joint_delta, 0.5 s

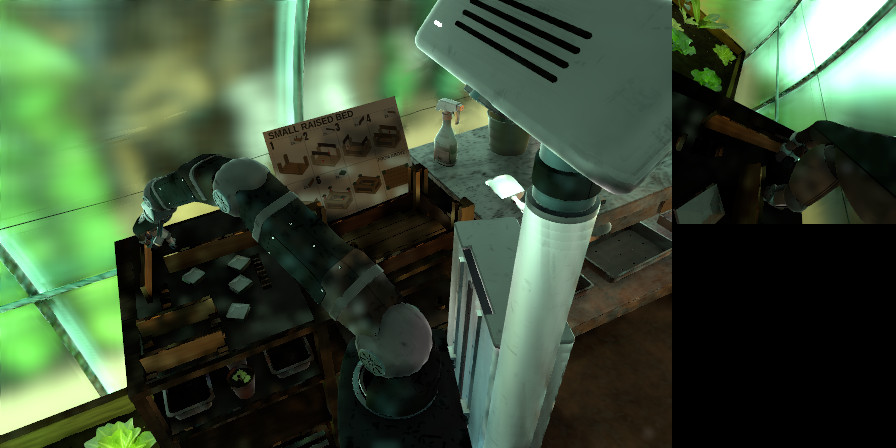R joints 42 55 64 22 -32, 606 -505 117, -14 -30 -94, 95 -29 -5, 35, tips 15 22 125, 24 72 125, 7 72 125. Torso joints 679. Base. Camera 96 480 908, 5 -79 -62, -100 1 -10

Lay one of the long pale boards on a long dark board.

R544457590423678501t500500500i500500500m500500500 B500500500
